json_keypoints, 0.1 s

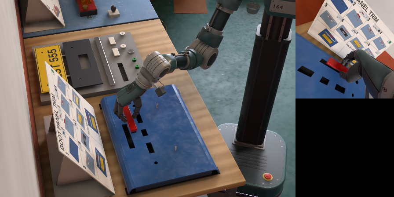R 520 -461 108, 1 1 -100, 52 -85 0, 20, tips 15 29 124, 24 64 126, 6 64 125, -10 43 56, -22 42 51. Base. Camera 1623 -112 1271, -71 -18 -68, -26 97 1
{"arm": {"points": [519.6, -462.3, 228.0, 510.0, -444.4, 108.1, 530.6, -478.3, 107.9], "thumb": [15.3, 29.1, 124.3], "index": [24.1, 63.6, 125.6], "middle": [6.3, 64.0, 125.2], "ring": [-9.9, 42.6, 56.0], "little": [-21.7, 41.7, 50.7]}, "base": [0.0, 0.0, 0.000]}

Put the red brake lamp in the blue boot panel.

{"arm": {"points": [545.5, -451.3, 214.9, 540.2, -439.7, 94.9, 553.3, -461.1, 94.9], "thumb": [16.3, 39.8, 121.3], "index": [23.1, 57.4, 123.8], "middle": [6.0, 59.1, 123.0], "ring": [-10.4, 42.1, 56.6], "little": [-21.0, 40.9, 51.3]}, "base": [-0.1, 0.1, 0.000]}
